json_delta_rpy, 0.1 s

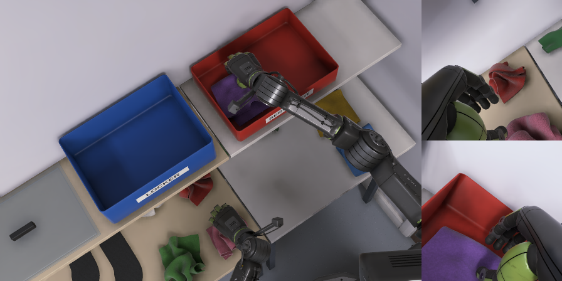R 755 -58 424, 31 0 -95, 95 -2 31, 32, tips 15 23 124, 21 71 125, 4 70 125, -12 70 122, -27 73 109. L 494 166 141, 27 2 -96, -96 -8 -27, 33, tips 15 -23 124, 21 -71 125, 4 -71 125, -12 -71 122, -28 -73 109. Base. Camera 51 321 1932, 36 -13 -92, -55 -83 -10

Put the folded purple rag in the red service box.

{"right": {"position": {"x": 0.2, "y": 0.1, "z": -0.5}, "grip": 0.34}}
